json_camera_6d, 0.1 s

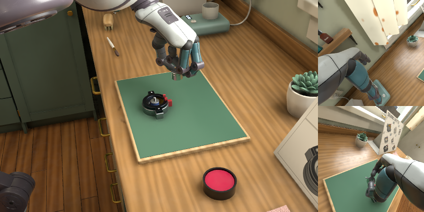R 43 -76 825, 4 80 60, 73 39 -57, 10, tips 24 36 133, 27 77 135, 9 56 79. L 129 -449 962, 4 82 58, -100 -2 9, 119, tips 22 14 152, 30 -130 154, 6 -130 154. Camera 491, -4 -81 -58
{"right": {"position": [0.043, -0.076, 0.825], "rotation": [0.686, -0.460, 0.564, 0.727, 0.389, -0.566], "gripper": 0.010, "thumb": [0.024, 0.036, 0.133], "index": [0.027, 0.077, 0.135], "middle": [0.009, 0.056, 0.079]}, "left": {"position": [0.129, -0.449, 0.962], "rotation": [-0.085, 0.579, -0.811, -0.996, -0.016, 0.093], "gripper": 0.119, "thumb": [0.022, 0.014, 0.152], "index": [0.030, -0.130, 0.154], "middle": [0.006, -0.130, 0.154]}}

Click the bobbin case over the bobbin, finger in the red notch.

{"right": {"position": [0.006, -0.060, 0.807], "rotation": [0.877, -0.309, 0.368, 0.479, 0.508, -0.716], "gripper": 0.000, "thumb": [0.025, 0.047, 0.128], "index": [0.028, 0.068, 0.131], "middle": [0.009, 0.056, 0.079]}, "left": {"position": [0.129, -0.449, 0.962], "rotation": [-0.085, 0.579, -0.811, -0.996, -0.015, 0.093], "gripper": 0.119, "thumb": [0.022, 0.014, 0.152], "index": [0.030, -0.130, 0.154], "middle": [0.006, -0.130, 0.154]}}
